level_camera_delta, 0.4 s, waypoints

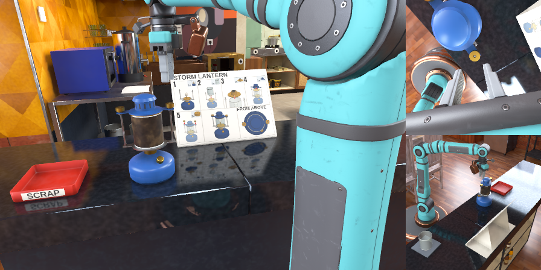R -104 115 766, 0 100 0, 21 0 98, 34. Camera 1224, -1 36 93, 100 3 0

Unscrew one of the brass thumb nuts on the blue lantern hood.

R499575504
